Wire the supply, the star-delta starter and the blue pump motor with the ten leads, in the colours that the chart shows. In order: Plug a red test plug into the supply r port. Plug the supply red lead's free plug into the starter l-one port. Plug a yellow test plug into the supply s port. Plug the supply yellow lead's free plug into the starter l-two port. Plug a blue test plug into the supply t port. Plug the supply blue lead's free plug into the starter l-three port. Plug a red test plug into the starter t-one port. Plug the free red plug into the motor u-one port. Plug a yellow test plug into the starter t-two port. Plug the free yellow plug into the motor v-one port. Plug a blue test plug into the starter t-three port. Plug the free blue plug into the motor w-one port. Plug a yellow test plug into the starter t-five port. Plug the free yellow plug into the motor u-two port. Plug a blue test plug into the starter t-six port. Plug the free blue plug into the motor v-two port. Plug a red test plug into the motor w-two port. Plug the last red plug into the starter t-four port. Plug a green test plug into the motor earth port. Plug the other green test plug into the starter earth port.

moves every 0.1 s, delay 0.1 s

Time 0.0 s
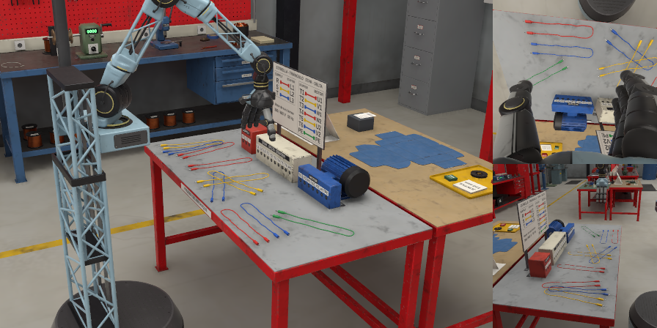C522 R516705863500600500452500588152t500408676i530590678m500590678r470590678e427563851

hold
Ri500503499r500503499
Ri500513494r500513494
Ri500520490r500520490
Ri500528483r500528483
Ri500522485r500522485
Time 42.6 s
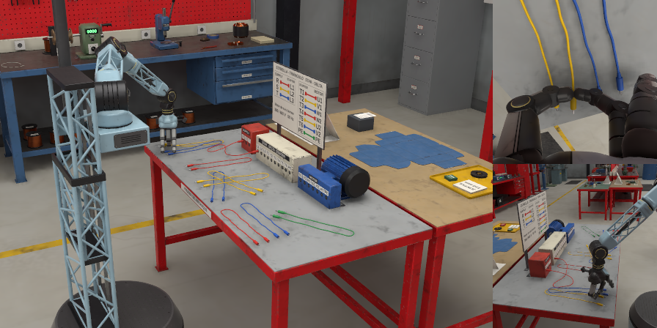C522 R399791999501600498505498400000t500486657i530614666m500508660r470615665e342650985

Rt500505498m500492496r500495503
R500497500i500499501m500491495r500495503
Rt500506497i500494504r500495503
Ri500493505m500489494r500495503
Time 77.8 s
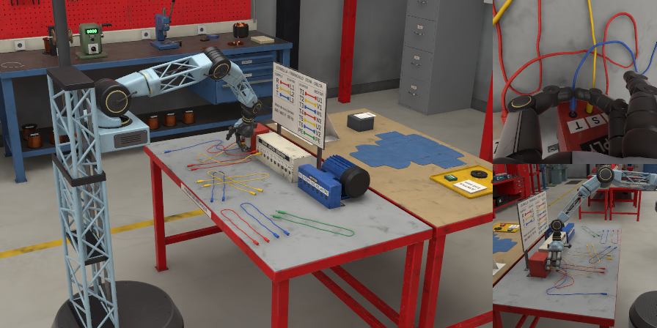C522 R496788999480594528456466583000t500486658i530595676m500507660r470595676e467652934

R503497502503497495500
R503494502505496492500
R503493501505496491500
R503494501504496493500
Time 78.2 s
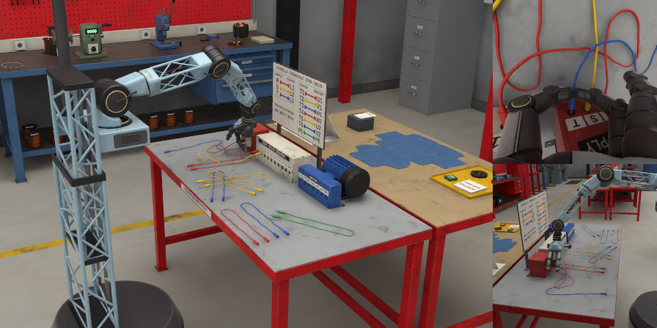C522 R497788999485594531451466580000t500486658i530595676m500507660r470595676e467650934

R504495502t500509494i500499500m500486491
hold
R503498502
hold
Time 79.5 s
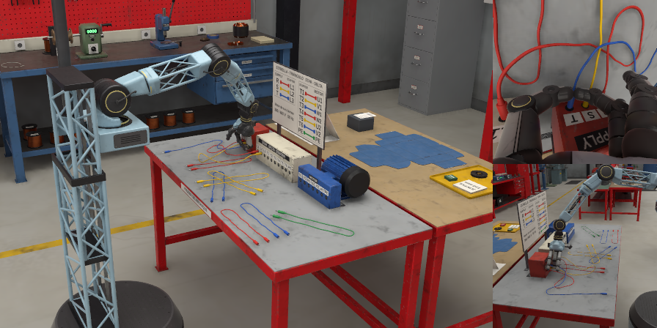C522 R498787999489594533447466578000t500486659i530594676m500507660r470595676e467648933

R507497503
R503497501
R502497501
hold
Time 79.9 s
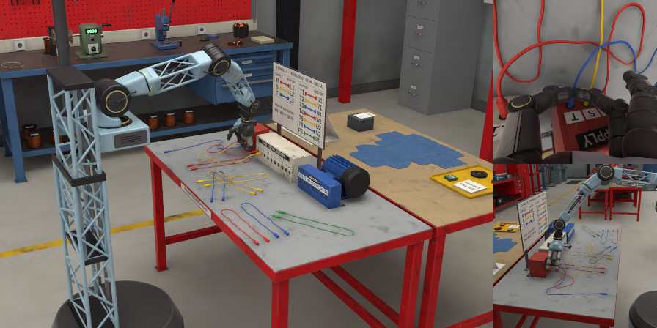C522 R499787999489593534447466578000t500486659i530594676m500507660r470595676e467648933

hold
R500500500500500500500
hold
hold
hold
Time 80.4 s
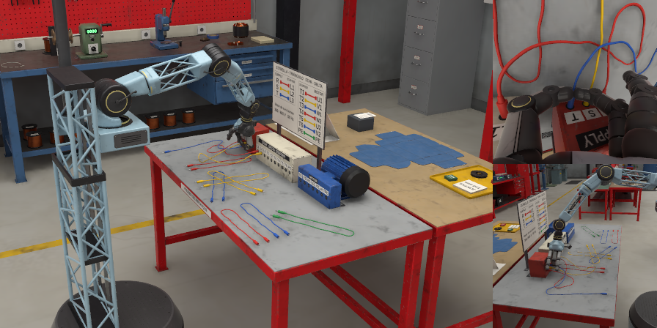C522 R499787999489594534447466578000t500486659i530594676m500507660r470595676e467648933

Ri500501500m500486492
Rt500505496i500508496m500493495r500507496
Rt500498498i500517491m500504498r500520489
Rt500492499i500522487m500512500r500522487
Rt500491500i500520487m500514501r500516489
Rt500491500i500515488r500513490
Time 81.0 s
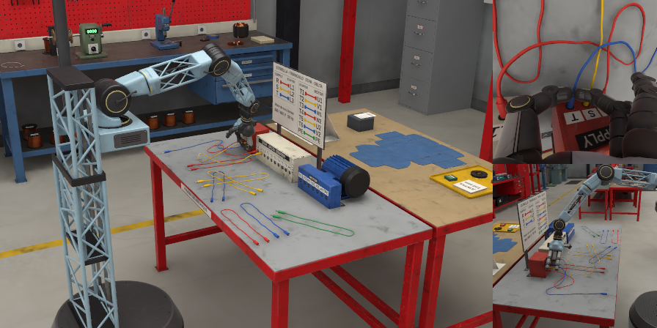C522 R498787999489593534447466578004t500484657i530609669m500510659r470612667e467648933

Rt500496500m500505500
Rt500499500m500501500r500506495
R500498499t500501500
R501491497
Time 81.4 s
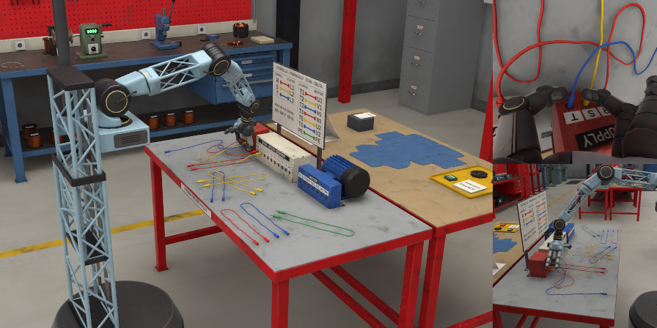C522 R499787999489593534447466578021t500476658i530624657m500521660r470625657e467648933

R499483495500502500500r500503497
R488480494499511499500
R476480495498521499500
R469487498497526500500
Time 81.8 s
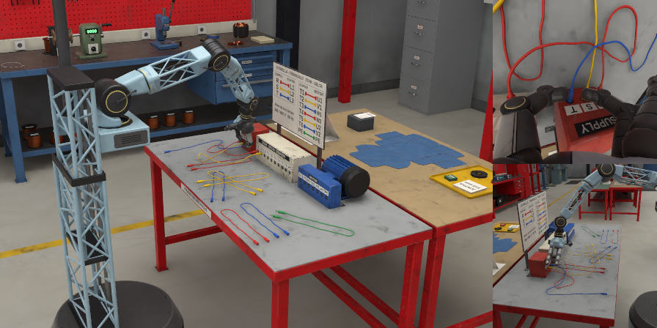C522 R497781999492594534452466581020t500477658i530624657m500521660r470622659e465640933

R470495501497526500500
R472500502497525500500
R471499503497525500500
R471498503496525500500
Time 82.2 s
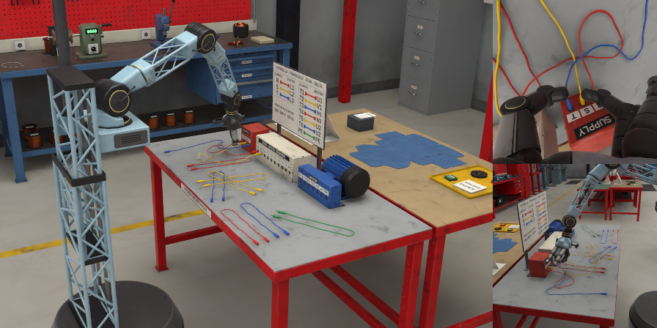C522 R485778999504595532487469594020t500477658i530624657m500521660r470622659e448624945

R471498504496525501500e449488534
R471499504497525501500e453492529
R472500503497526501500e448494530
R470500504497526501500e445498531
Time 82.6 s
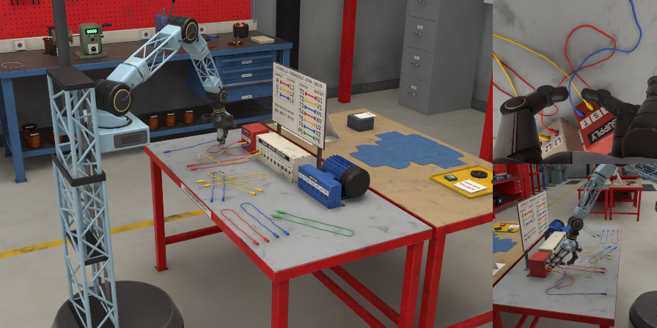C522 R473777999513596524524473593020t500477658i530624657m500521660r470622659e428619959

R468500505497527501500
R467500504497529502500
R465499504497531502500
R461499505498534503500
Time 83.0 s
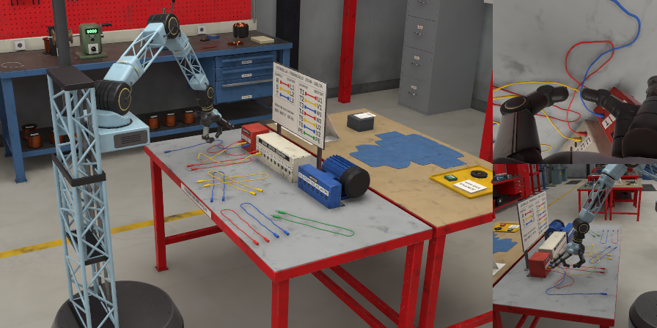C522 R460777999518597514560478576020t500477658i530624657m500521660r470622659e405618970

R458500506498537503500
R457500505498539504500
R457500506499539504500
R457500505500539504500
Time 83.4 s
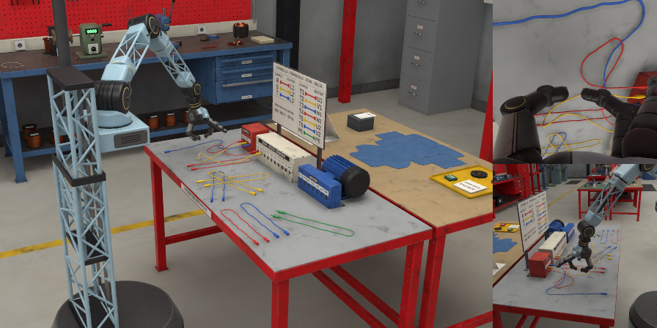C522 R443777999517599502593483534020t500477658i530624657m500521660r470622659e382622978

R457500504501539504500
R458500504501539504500
R459501504502539504500
R459502504503538503500
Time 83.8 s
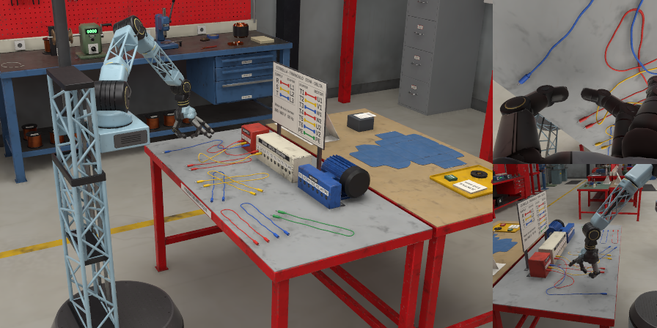C522 R424777999510599495596489476020t500477658i530624657m500521660r470622659e365625980

R459503504503538503500
R462505503503536502500
R468507502503531502500
R477506501502523501500
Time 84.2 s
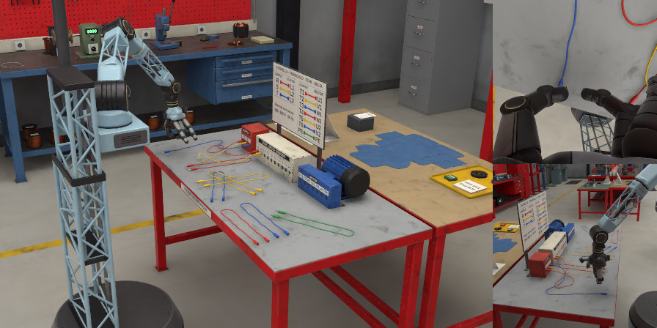C522 R407778999504600496568495427020t500477658i530624657m500521660r470622659e352627981

R486505501502514501500
R493503501501506500500
hold
hold
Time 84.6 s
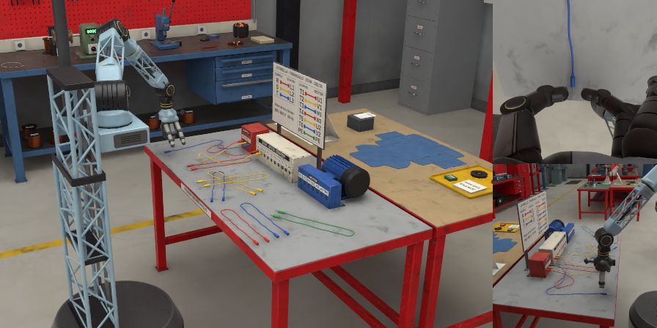C522 R400781999502600498548497413020t500477658i530624657m500521660r470622659e347629980

R501499499
R501501499
R501507500
R502515501500498500500
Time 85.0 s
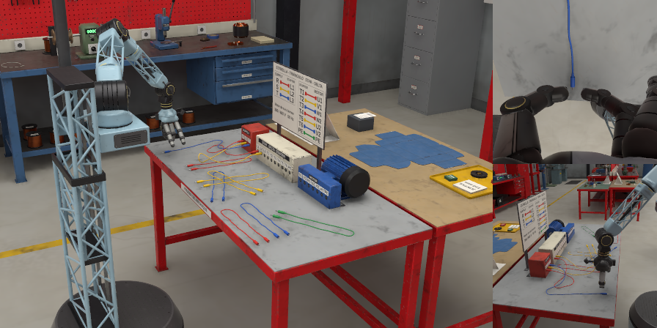C522 R400781999502600498549497413020t500477658i530624657m500521660r470622659e347629980

R504525502500497500500
R504532502500497500500
R502531500500498501500
R501523500e504518505
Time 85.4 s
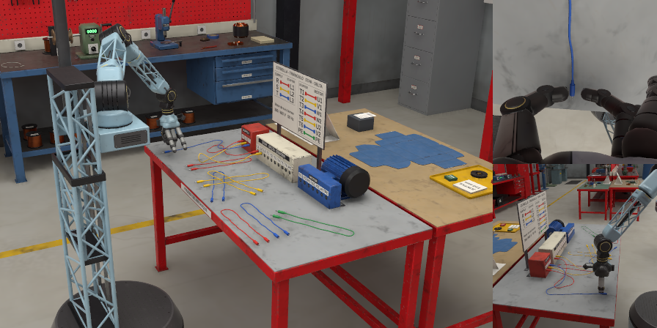C522 R401791999502600497552496414020t500477658i530624657m500521660r470622659e350637983

R501515500501499500500
R499509500
R500503500
hold
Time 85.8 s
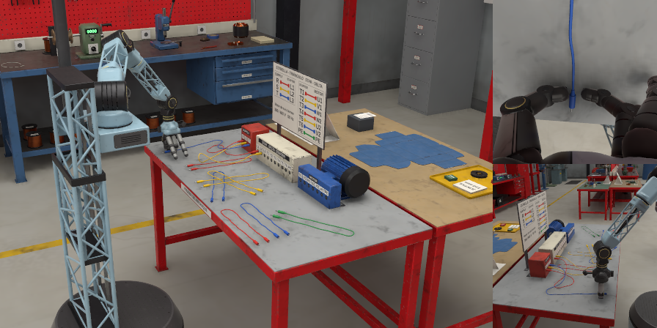C522 R401798999502600498553497415020t500477657i530624657m500521660r470622659e351643985

hold
hold
Rt500501501m500497500r500502498
Rt500504501m500495500
Rm500495500
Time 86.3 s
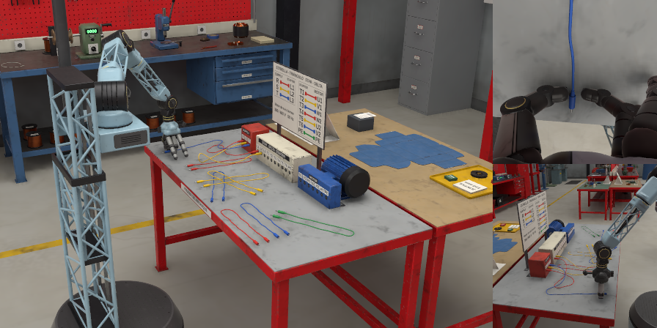C522 R401798999502600498553497415019t500478657i530624657m500520660r470622659e351642985

Rt500504500m500495500
Rt500504500m500495500
Rm500495500
Rt500503500m500495500
